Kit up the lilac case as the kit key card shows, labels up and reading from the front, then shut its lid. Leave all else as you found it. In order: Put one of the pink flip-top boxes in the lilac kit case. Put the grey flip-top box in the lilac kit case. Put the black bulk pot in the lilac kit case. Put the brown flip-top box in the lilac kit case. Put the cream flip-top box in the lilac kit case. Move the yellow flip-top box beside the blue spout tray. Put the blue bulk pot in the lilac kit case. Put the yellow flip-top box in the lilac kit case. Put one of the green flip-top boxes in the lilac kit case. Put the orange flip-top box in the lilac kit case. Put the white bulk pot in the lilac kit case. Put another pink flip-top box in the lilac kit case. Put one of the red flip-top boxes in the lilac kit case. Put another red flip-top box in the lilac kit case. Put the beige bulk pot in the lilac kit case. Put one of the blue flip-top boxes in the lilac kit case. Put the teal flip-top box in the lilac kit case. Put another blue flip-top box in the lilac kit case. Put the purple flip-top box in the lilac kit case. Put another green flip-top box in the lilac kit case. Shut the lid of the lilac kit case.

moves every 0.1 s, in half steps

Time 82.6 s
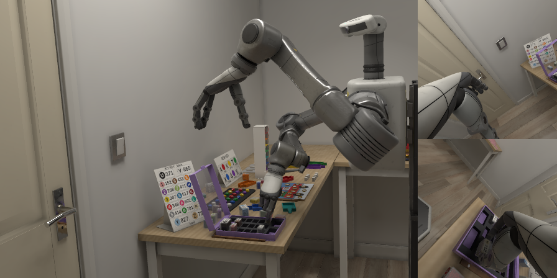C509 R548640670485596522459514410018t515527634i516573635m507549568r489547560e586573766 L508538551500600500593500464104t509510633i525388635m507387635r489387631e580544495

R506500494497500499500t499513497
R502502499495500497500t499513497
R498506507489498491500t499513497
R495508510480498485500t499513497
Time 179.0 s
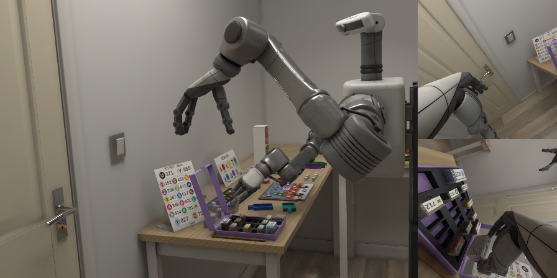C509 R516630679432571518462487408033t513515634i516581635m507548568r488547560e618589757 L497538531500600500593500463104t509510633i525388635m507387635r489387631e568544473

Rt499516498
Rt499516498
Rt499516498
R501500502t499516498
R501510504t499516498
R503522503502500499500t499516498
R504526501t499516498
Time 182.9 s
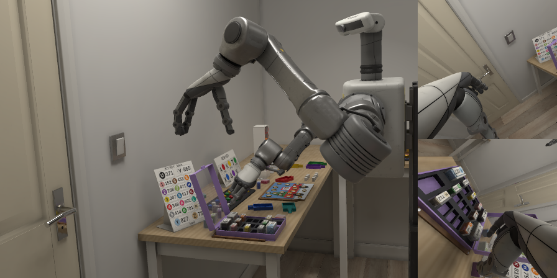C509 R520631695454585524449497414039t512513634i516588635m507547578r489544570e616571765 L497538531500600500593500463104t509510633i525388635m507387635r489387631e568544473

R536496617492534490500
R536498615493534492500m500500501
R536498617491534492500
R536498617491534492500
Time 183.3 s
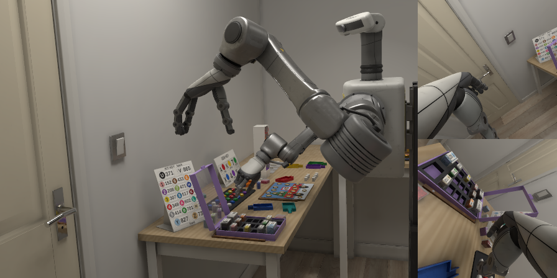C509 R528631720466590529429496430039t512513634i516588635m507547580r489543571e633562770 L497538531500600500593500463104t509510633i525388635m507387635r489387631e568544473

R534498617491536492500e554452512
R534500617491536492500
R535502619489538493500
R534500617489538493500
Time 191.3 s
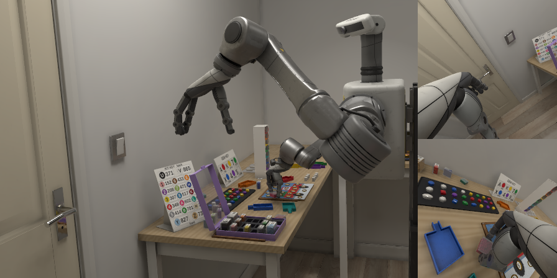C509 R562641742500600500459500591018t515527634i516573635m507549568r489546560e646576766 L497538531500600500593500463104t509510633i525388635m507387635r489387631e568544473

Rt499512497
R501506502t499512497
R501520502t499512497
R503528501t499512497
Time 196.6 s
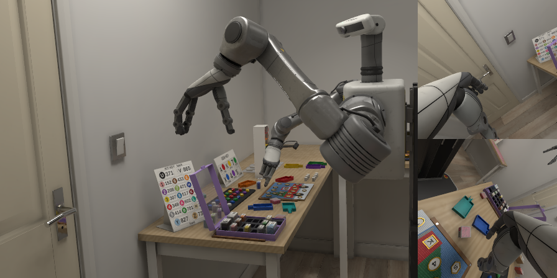C509 R556629751469594515475508403030t513519634i516582635m507547580r489543571e653541771 L497538531500600500593500463104t509510633i525388635m507387635r489387631e568544473

R527530485495440535500e512526498
R527530485490442535500
R529530484488446533500
R529528484487450532500
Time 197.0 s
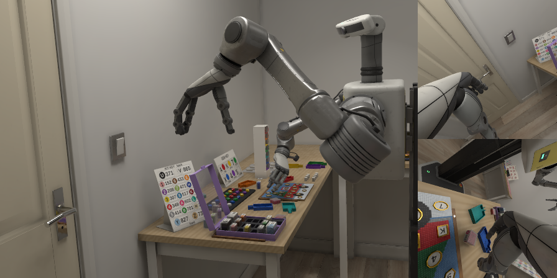C509 R561636746442581488520500402030t513519634i516582635m507547580r489543571e656548771 L497538531500600500593500463104t509510633i525388635m507387635r489387631e568544473

R529526484486458528500
R523524486487468519500
R517522488492476513500
R510514492
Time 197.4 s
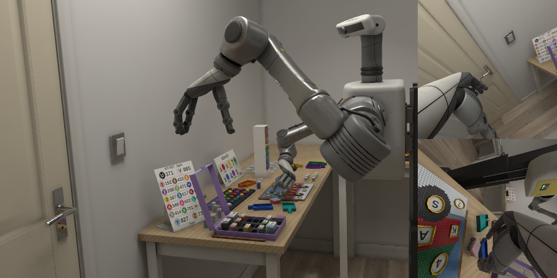C509 R565640743437571469540497409030t513519634i516582635m507547580r489543571e656558770 L497538531500600500593500463104t509510633i525388635m507387635r489387631e568544473

R505504496498496501500
hold
hold
R496510499502498499500e494528496
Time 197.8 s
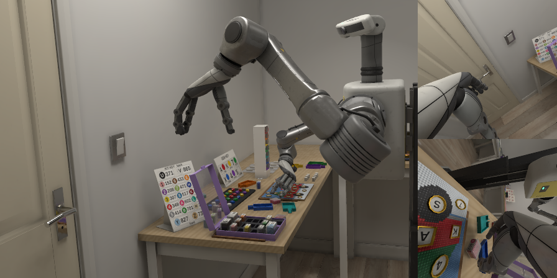C509 R565641743437571468542496409030t513519634i516582635m507547580r489543571e656559770 L497538531500600500593500463104t509510633i525388635m507387635r489387631e568544473

R491522499500494500500e493546492
R495528497e491542492
R499526498e492528494
R502520499
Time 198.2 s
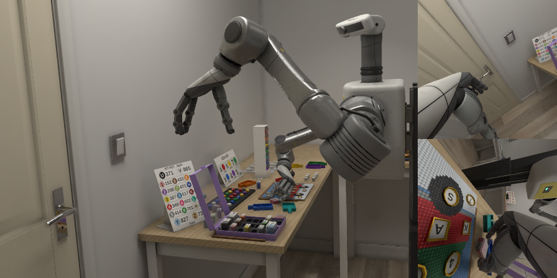C509 R564647742438571465545496411030t513519634i516582635m507547580r489543571e655567768 L497538531500600500593500463104t509510633i525388635m507387635r489387631e568544473

R503512501
R502506499
hold
hold
hold
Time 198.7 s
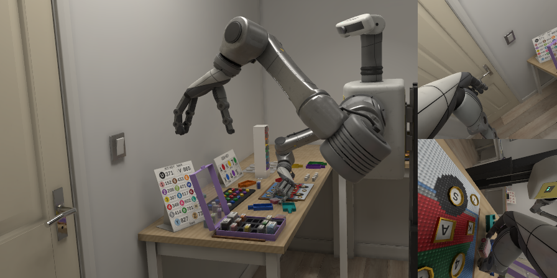C509 R564648742438571466545496411030t513519634i516582635m507547580r489543571e654568768 L497538531500600500593500463104t509510633i525388635m507387635r489387631e568544473

Rt500503500i500497500
Rt501506500i500493500
Rt502509500i500490500
Rt500501500i500499500
Rt500505499i500495499m500500499r500500499
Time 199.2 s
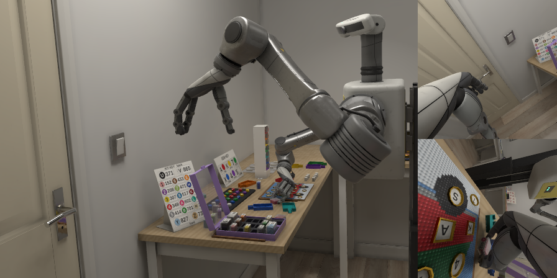C509 R564648742438571466545496411020t514525634i516575635m507547580r489543571e654568768 L497538531500600500593500463104t509510633i525388635m507387635r489387631e568544473

Rt500509499i501491498m500500496r500500497
Rt501513498i502487497
Rt501511498m500500497r500500497
R502494499t500512497i501488497m500500497r500500497
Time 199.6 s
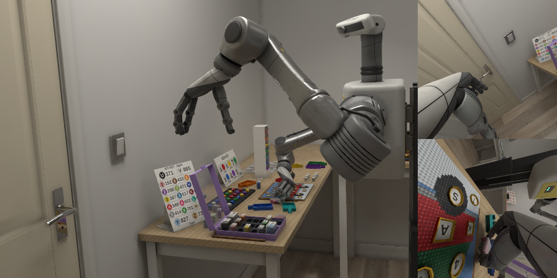C509 R564648742438571466545496411017t515527634i517573635m507548576r489543568e654568768 L497538531500600500593500463104t509510633i525388635m507387635r489387631e568544473

R502486499t501512497m500500497r500500497
R502474499t501512497m500500497r500500497
R502466499t501512498m500500497r500501497
R502468499t501512498m500500497r500501497
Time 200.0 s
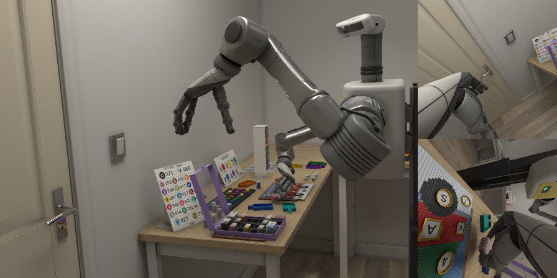C509 R564644742438571466544496411017t515527634i516573635m507548573r489544564e655565768 L497538531500600500593500463104t509510633i525388635m507387635r489387631e568544473

Rt501512498m500500497r500501497
Rt501512497m500500497r500501498
Rt501512497m500501497r500501498
Rt500512497r500502499
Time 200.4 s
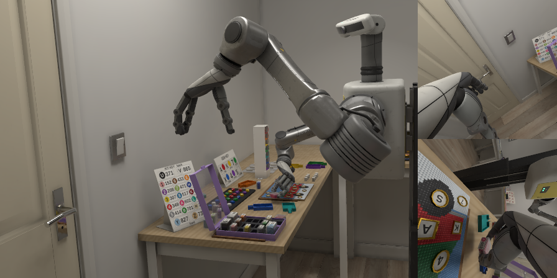C509 R564642742438571466545496411018t515527634i516573635m507548568r489545561e656564769 L497538531500600500593500463104t509510633i525388635m507387635r489387631e568544473

R498492494504502494500t500512497
R494482483510506484500t500512497
R489476468514508472500t500512497
R483480455519512462500t500512497
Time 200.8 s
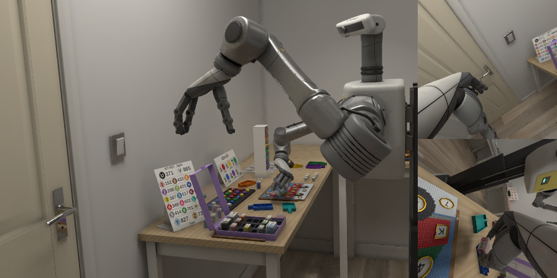C509 R562639738448582474540497408018t515527634i516573635m507549568r489547561e654560770 L497538531500600500593500463104t509510633i525388635m507387635r489387631e568544473

R478484446523514455500t500512497
R477486442521516449500t500512497
R474488441520518447500t500512497e410506502
R474490441519518448500t500512498
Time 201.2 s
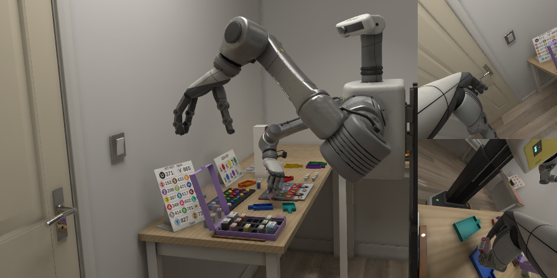C509 R558638727481598493528499404018t515527634i516573635m507549568r489547561e639559771 L497538531500600500593500463104t509510633i525388635m507387635r489387631e568544473

R474492439518516446500t500512498
R474494441515516444500t500512497
R472496442514518445500t500512497
R473498444514518445500t500512497
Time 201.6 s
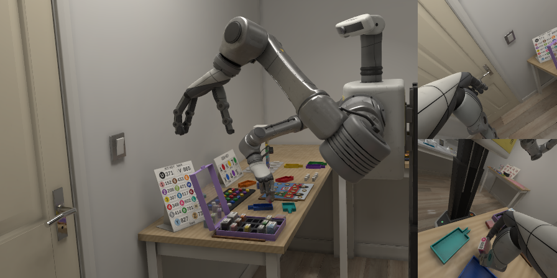C509 R553637714521598504516501401018t515527634i516573635m507549568r489547561e616564767 L497538531500600500593500463104t509510633i525388635m507387635r489387631e568544473

R475500443511516444500t500512497
R476502447510516446500t499512497
R478504452507516451500t499512497
R482504459505514456500t499512497e426518453
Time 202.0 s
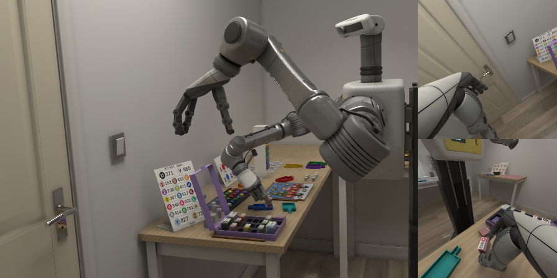C509 R550637703557582506505503400018t515527634i516573635m507549568r489547561e595570758 L497538531500600500593500463104t509510633i525388635m507387635r489387631e568544473

R488508470503510465500t499512497
R493514479502508474500t499512497
R496514487501504485500t499512497
Rt499512497
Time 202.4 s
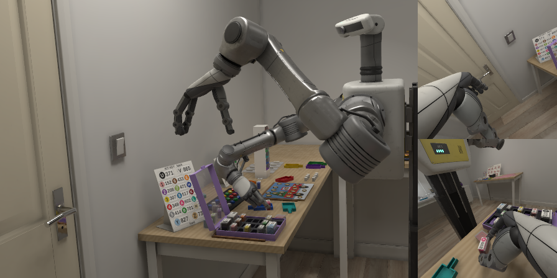C509 R548639699571571504501504400018t515527634i516573635m507549568r489547561e586573750 L497538531500600500593500463104t509510633i525388635m507387635r489387631e568544473

Rt499512497
Rt499512497
Rt499512497
R503506501t499512497
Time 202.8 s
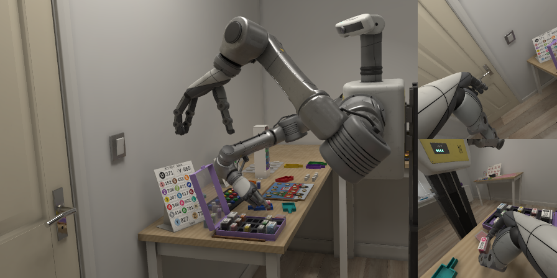C509 R548639699571571504501504400018t515527634i516573635m507549568r489547561e585573750 L497538531500600500593500463104t509510633i525388635m507387635r489387631e568544473

R503520503t499512497
R503528503t499512497
R503524501t499512497
R503518501t499512497
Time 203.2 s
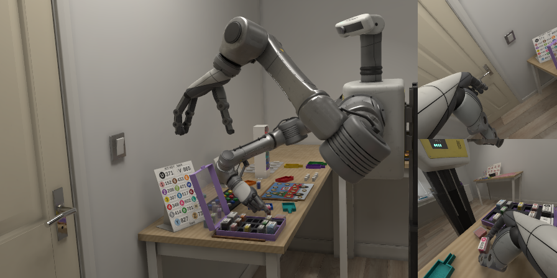C509 R548644700571571504501504400018t515527634i516573635m507549568r489547561e585576749 L497538531500600500593500463104t509510633i525388635m507387635r489387631e568544473

R503512501t498512497
R503506501t498512497
Rt498512497
Rt498512497
Rt498512497
Rt498512497
Rt499506499i501494499
R502496499t500501500i500499500
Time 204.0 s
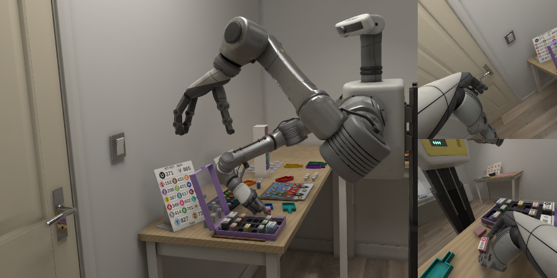C509 R548646700570571504501504400018t515527634i516573635m507549568r489547561e585577748 L497538531500600500593500463104t509510633i525388635m507387635r489387631e568544473

Rt500499500i500501500
hold
R503498501t500499500i500501500
Rt500499500i500501500
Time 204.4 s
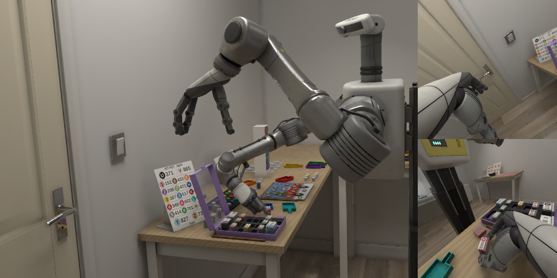C509 R548645699570571504501504400021t514525634i516575635m507549568r489547561e585577748 L497538531500600500593500463104t509510633i525388635m507387635r489387631e568544473

R503492501t499495500i500505500m500500501
R503486501t499494500i500506500m500499506r500498505
R503478501499500503500t499495500m500498508r500499506
R504468501500500506500i500503500m500498508r500499506
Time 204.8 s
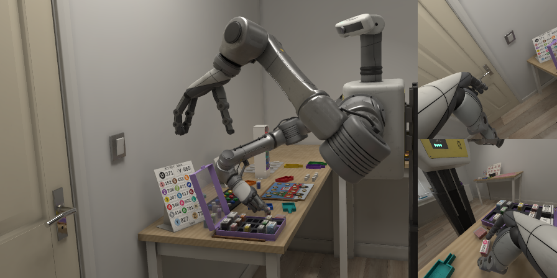C509 R548643700570571504501504400028t514520634i516581635m507547573r489545564e586576749 L497538531500600500593500463104t509510633i525388635m507387635r489387631e568544473

R506466500498500520500m499500506r500499506
R511474501497500543500m499500504e554468548
R515480501496500558500m500501503r500499503
R520482502496500564500m500500502r500499502
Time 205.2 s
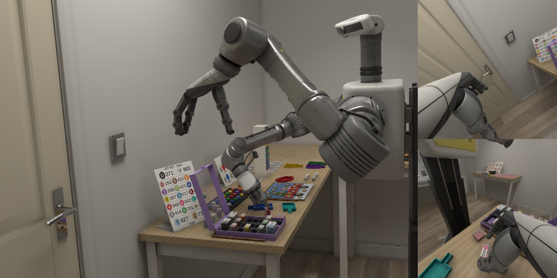C509 R549638699548588503501503400029t513519634i516582635m507547579r489544570e596570758 L497539531500600500593500462104t509510633i525388635m507387635r489387631e568544473

R517484501495500563500
R515488501495500554500
R513492500495500544500
R510498499497500535500
